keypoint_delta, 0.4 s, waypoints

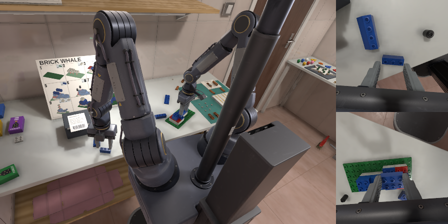R 176 661 827, 0 100 0, -60 0 -80, 40. L -194 704 573, 0 100 0, 100 0 -3, 45. Base. Camera 1551, 9 63 77, 99 -13 0

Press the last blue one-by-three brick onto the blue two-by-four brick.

R501510501492500489507500509 L502511500 B500500500
